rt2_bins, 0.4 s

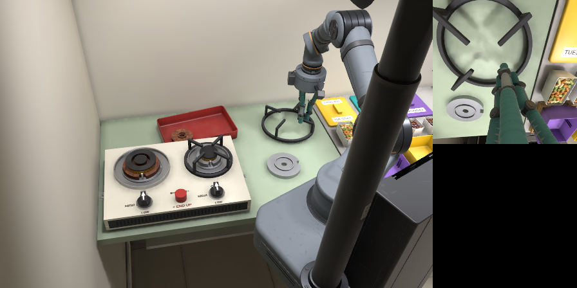R 518 -334 65, -1 0 -100, 39 -92 0, 15. Base. Camera -287 565 987, 62 -41 -67, -54 -84 1

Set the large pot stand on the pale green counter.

0 128 127 121 128 128 128 255 128 128 128
